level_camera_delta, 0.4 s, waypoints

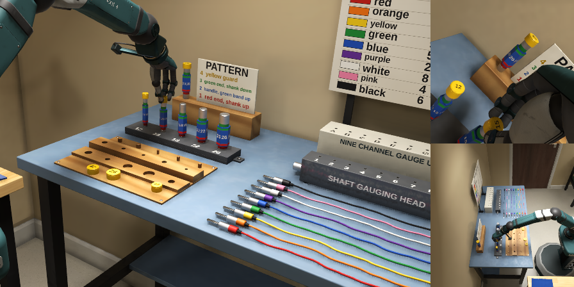R -120 387 1261, 2 100 5, 44 -6 90, 12, tips 15 32 124, 24 60 125, 7 59 125. Base. Camera 505, 2 38 92, 100 -5 0

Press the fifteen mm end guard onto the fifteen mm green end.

R499504500500500500513t500492500i500509500m500511500 B500500500
